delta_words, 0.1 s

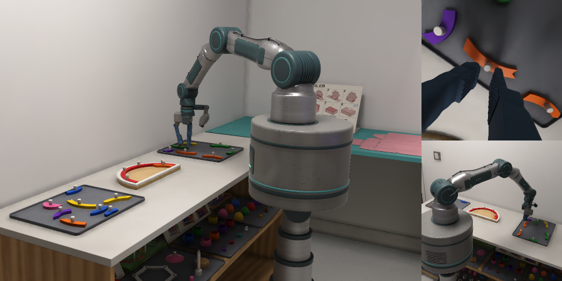R -102 515 2142, 0 100 -1, 100 0 -8, 18. Base. Camera 1332, 0 23 97, 100 -2 0

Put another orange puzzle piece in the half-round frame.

R down 3 away 8 B500500500
